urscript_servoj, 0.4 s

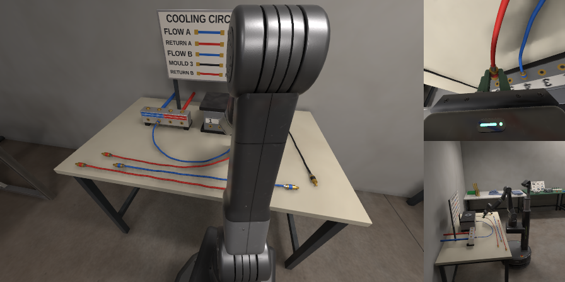R joints -20 19 110 -35 31 64, 525 43 90, 47 -14 -87, 29 96 0, 17. Torso joints 320. Base. Camera -89 27 571, 73 24 -64, 32 -95 0
servoj([-0.3506, 0.3327, 1.9266, -0.6155, 0.5408, 1.1223])
rq_move(215)
set_torso([0.320])
set_base([0.000, 0.000, 0.0000])

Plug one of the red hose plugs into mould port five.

servoj([-0.2727, 0.4080, 1.8145, -0.3122, 0.4370, 0.5160])
rq_move(255)
